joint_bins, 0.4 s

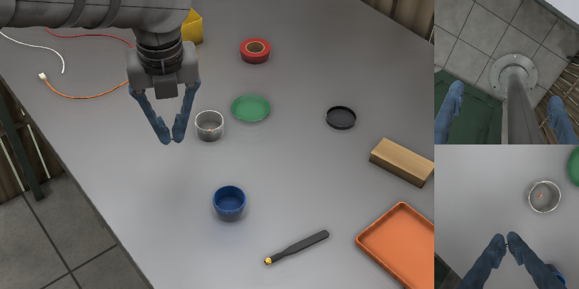R joints 110 -22 139 72 36 71 109, 642 -260 68, 1 0 -100, 33 -94 0, 3. L joints 113 19 -84 117 -101 112 -141, 340 1 284, 0 0 -100, -39 -92 0, 124. Camera 44 -453 713, 66 13 -74, 16 -99 -3

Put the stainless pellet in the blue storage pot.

142 143 132 171 141 103 92 9 128 128 128 128 128 128 128 255
